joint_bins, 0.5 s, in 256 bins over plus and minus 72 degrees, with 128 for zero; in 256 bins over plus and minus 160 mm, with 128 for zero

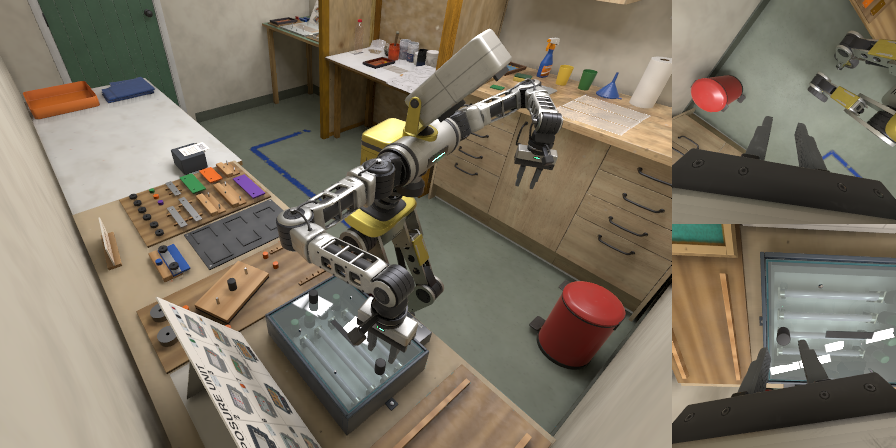R joints 91 95 -81 93 -90 100 82, 326 -552 159, 0 0 -100, -100 -9 0, 40. L joints 122 64 -105 129 -70 92 -5, 323 232 203, 0 0 -100, -93 -37 0, 32. Torso joints 383. Base. Camera 551 -968 888, -51 58 -64, 75 66 1

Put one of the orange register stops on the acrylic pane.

128 128 128 128 128 128 128 92 128 128 128 128 128 128 128 75 128 128 128 123
